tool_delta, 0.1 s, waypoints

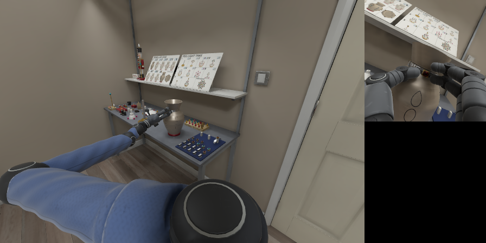R -107 318 980, 66 -27 70, 60 -37 -71, 21, tips 0 -23 159, 15 20 160, -15 21 160. Base. Head -72 22. Camera 1283, 0 38 92, 100 0 0

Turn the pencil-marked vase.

R500500500500500500502t500500499i500502501m500501500 B500500500 E505501
